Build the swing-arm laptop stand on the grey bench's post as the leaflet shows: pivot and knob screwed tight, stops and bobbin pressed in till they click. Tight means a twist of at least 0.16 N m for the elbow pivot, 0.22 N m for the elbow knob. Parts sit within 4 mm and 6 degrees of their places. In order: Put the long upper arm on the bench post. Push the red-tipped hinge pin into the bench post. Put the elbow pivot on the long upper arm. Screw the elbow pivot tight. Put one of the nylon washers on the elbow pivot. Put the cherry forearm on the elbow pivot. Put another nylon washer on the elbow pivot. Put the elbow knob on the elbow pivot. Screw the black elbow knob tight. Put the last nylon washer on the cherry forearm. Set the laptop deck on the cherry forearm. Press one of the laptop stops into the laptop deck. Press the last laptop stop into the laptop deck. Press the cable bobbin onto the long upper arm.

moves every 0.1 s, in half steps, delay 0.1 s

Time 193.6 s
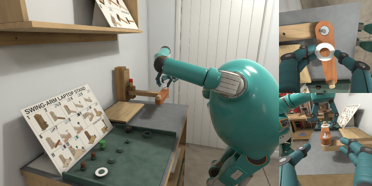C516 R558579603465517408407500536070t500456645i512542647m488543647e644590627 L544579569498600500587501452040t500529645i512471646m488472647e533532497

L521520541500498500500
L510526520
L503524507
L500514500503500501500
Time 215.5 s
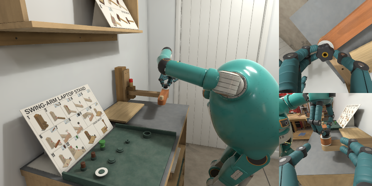C516 R558579603465517408407500536070t500456645i512542647m488543647e644590627 L546580575499600501406499465033t500526645i512476646m488476646e537537503

L499500503496616502500e503496503
L499500503498616501500
L501500502498616501500
L501500502496614502500
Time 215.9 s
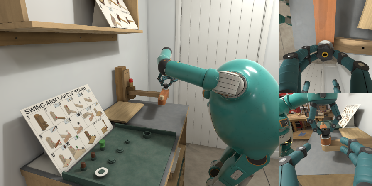C516 R557579603465517408407500536070t500456645i512542647m488543647e644590627 L546580575499600501413499549033t500526645i512476646m488476646e537538503

L501500502496616502500
L501500502498616501500e501498502
L503500501498608501500
L503498501498568501500
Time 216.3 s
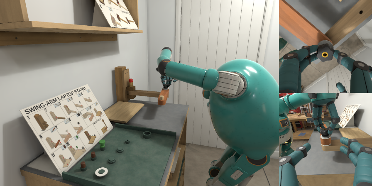C516 R557579603465517408407500536070t500456645i512542647m488543647e644590627 L546580576499600500481499598033t500526645i512476646m488476646e537538504

L503500501500524500500
hold
L500498500
Lt500489497i500508498m500508498
